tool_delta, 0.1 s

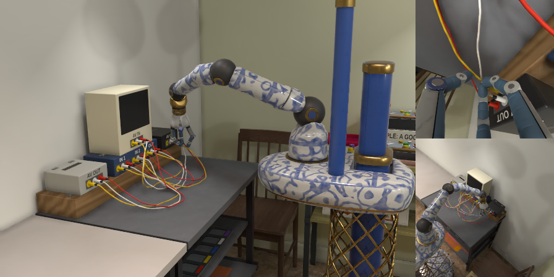R -129 503 1898, 1 97 25, -91 -10 39, 15, tips 0 -34 147, 7 -1 144, -6 -1 144. Base. Camera 608, 0 25 97, 100 2 0

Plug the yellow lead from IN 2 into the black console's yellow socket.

R503513509499500500498t500500500i489499494m511499494 B500500500
